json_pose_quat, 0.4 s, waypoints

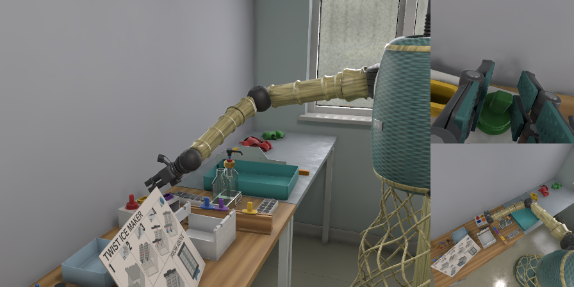R 964 -333 926, 63 -52 -58, -63 -78 1, 29. Camera 908 1301 1545, -12 -96 -27, -99 12 -1
{"arm": {"position": [0.964, -0.333, 0.926], "rotation": [0.156, 0.839, -0.295, 0.430], "gripper": 0.029}}

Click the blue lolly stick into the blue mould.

{"arm": {"position": [0.962, -0.331, 0.940]}}
